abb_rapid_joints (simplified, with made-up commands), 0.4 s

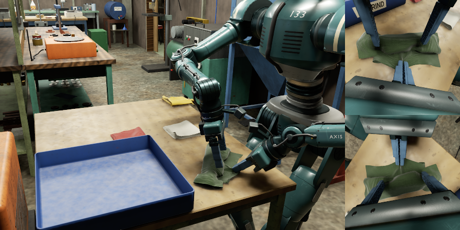R joints 63 7 -86 85 77 -82 -63, 371 75 54, -19 16 -97, 66 75 0, 100. L joints 31 62 -80 124 28 -27 19, 332 113 18, 37 -61 -70, -86 -51 -1, 3. Torso joints 435. Base. Camera 891 757 518, -43 -83 -37, -89 45 2
T_ROB_R: MoveAbsJ [63.2,7.0,-85.6,84.9,76.6,-81.8,-62.6], v10, fine, tool0;
T_ROB_R: g_MoveTo 99.7;
T_ROB_L: MoveAbsJ [31.3,62.2,-80.1,124.4,28.1,-27.3,18.7], v10, fine, tool0;
T_ROB_L: g_MoveTo 2.7;
Set_torso [434.8];
Set_base [0.0,0.0,0.0];

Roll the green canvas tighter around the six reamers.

T_ROB_R: MoveAbsJ [67.1,4.8,-90.4,88.1,69.0,-86.2,-54.7], v50, fine, tool0;
T_ROB_L: MoveAbsJ [31.3,62.3,-80.2,124.4,28.2,-27.5,18.7], v10, fine, tool0;
T_ROB_L: g_MoveTo 4.7;
